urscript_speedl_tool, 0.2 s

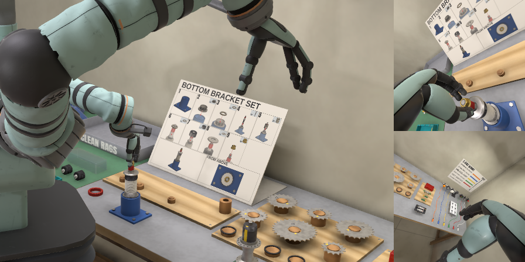R 125 270 941, 0 100 0, 91 0 41, 81, tips 13 -10 103, 18 89 104, 3 90 105. L -141 694 1631, 0 100 0, -15 0 -99, 21, tips 13 -22 105, 20 -56 105, 6 -56 105. Base. Camera 858, 2 35 94, 100 -5 0

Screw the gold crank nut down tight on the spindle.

speedl(in_tool([0.000, 0.000, 0.000, 0.00, 0.00, 0.00]), a=5) # right
rq_move(0) # right
set_thumb([0.000, 0.000, 0.000]) # right
set_index([0.000, 0.000, 0.000]) # right
set_middle([0.000, 0.000, 0.000]) # right
speedl(in_tool([-0.002, 0.001, 0.007, 0.00, 0.00, 0.00]), a=5) # left
rq_move(188) # left
set_thumb([0.000, 0.000, 0.000]) # left
set_index([0.000, 0.000, 0.000]) # left
set_middle([0.000, 0.000, 0.000]) # left
set_base([0.000, 0.000, 0.00])
